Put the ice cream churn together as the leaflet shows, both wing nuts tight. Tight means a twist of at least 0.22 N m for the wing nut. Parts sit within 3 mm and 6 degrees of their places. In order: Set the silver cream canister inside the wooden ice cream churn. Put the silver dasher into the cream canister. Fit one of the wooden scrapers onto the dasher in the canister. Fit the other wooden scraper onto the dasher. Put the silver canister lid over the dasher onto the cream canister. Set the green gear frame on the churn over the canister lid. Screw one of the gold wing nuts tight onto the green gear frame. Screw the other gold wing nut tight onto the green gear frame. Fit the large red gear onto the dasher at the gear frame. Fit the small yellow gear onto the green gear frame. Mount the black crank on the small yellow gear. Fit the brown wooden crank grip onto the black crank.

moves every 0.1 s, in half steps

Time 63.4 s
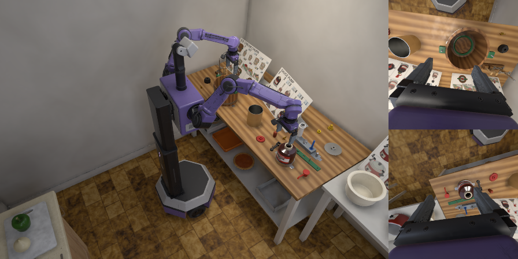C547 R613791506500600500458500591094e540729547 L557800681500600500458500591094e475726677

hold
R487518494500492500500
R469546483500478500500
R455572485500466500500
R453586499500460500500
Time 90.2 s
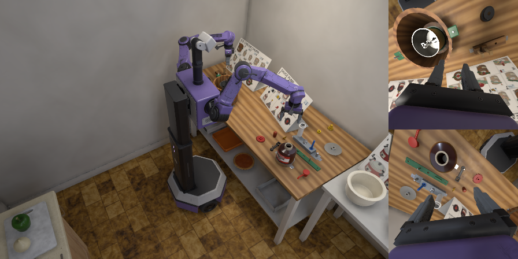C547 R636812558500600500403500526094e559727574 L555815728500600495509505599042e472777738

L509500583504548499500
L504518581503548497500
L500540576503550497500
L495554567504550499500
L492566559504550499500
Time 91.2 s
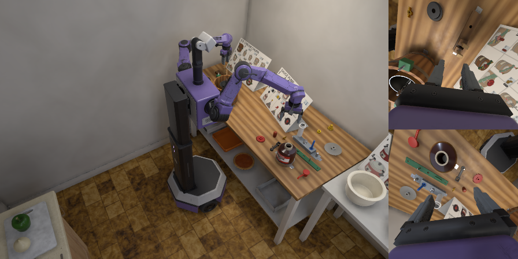C547 R636812558500600500403500526094e559727574 L553835756499600498572502570042e471784739

L489532580504548499500e503518501
L491520581504546499500
L492510559502534499500
hold
hold
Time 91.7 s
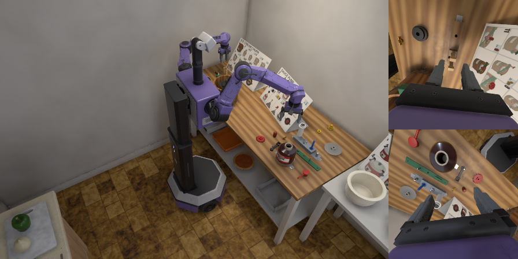C547 R636812558500600500403500526094e559727574 L551839769499600499587501549042e473786739

hold
hold
hold
hold
L500536500499500498500
L500568500497500497500
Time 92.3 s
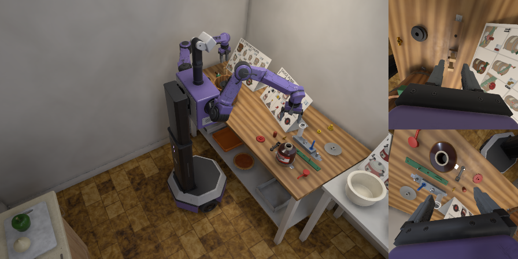C547 R636812558500600500403500526094e559727574 L551841769500600500587500549042e473787739

L500590500
L500584500497500497500
L500564500
L500544500
hold
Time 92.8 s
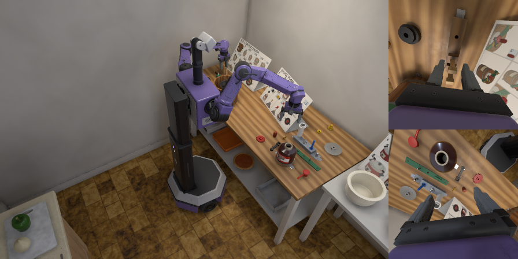C547 R636812558500600500403500526094e559727574 L551856769501600498587500549042e473790739

hold
L500502500
L500502500500500500460
L500500500500500500460
L500500500500500500479
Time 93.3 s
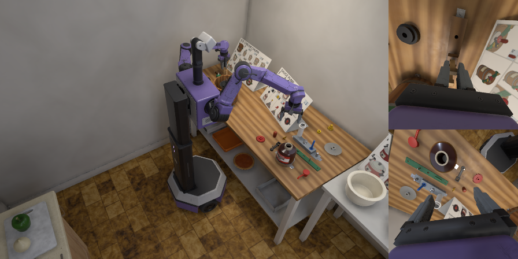C547 R636812558500600500403500526094e559727574 L551856769501600498587500549021e473790739

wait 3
L500464500
L498428501
L497390509
L496374518e502478499
L494364525498500501500
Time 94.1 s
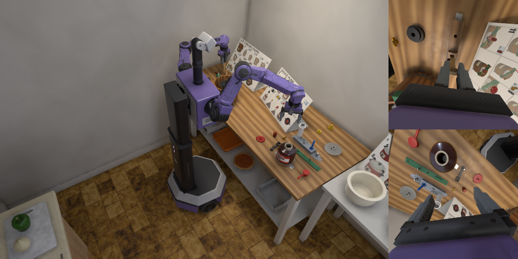C547 R636812558500600500403500526094e559727574 L551842770502600498587499549021e472787739

L494366521
L497386480498500501500
L504410431
L507436388
L510454366498500501500
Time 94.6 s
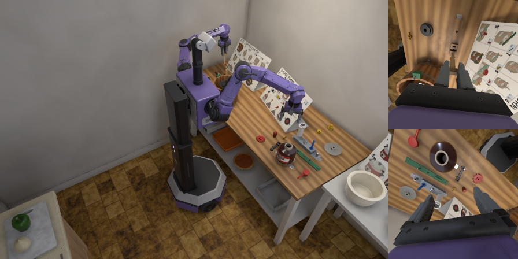C547 R636812558500600500403500526094e559727574 L551819764502600498587499550021e472781739

L511464357
L513470356496500499500e497492499
L511470357
L511470357496500499500
L511468355
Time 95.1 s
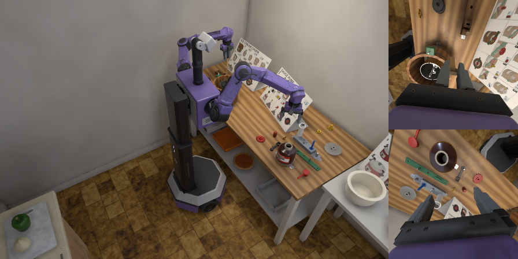C547 R636812558500600500403500526094e559727574 L554812735503600497587499550021e471779738

L513468355
L513468355496500501500e540472495
L509474358e544472494
L495500371496500499500e530482494
L480534389e512496498
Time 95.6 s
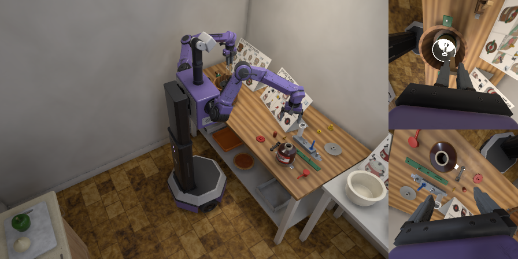C547 R636813558500600500403500526094e559727574 L556807706503600496587499550021e478773737

L474578422e496522506
L480610454
L491622478
L499612490
L500574494
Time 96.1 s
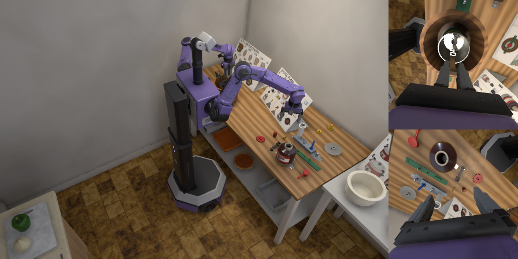C547 R636812558500600500403500526094e559727574 L553827695503600495587500550021e478779738

L499538496
hold
hold
L500500500
hold
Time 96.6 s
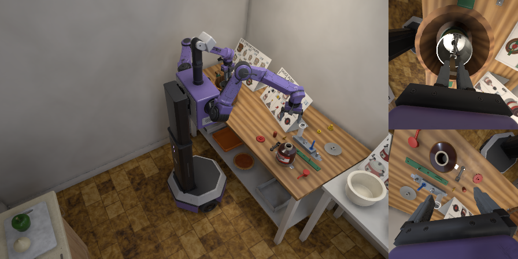C547 R636812558500600500403500526094e559727574 L553832695503600495587500550021e477780739

hold
hold
hold
L506500504497502503500
L509502509494504506500
L509508509
